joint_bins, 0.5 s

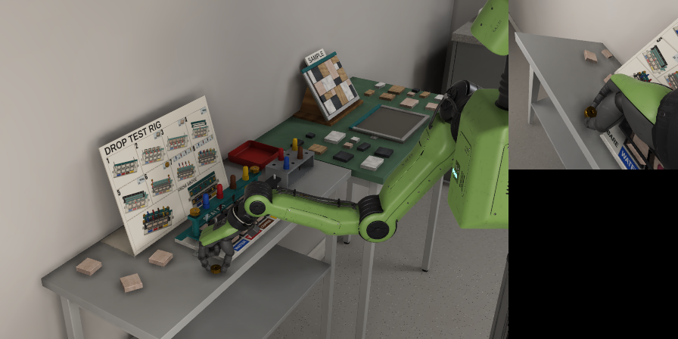R joints 26 3 80 -69 5, 632 -189 4, 0 0 -100, 100 -9 0, 12, tips 16 28 124, 15 65 125, 6 45 63, -10 43 56. Torso joints 769. Base. Camera 519 1103 972, 1 -88 -47, -100 -1 0

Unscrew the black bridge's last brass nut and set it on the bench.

128 128 128 128 128 58 128 120 129 128 137 129 128 127 132 128 126 131 128 128 128 128
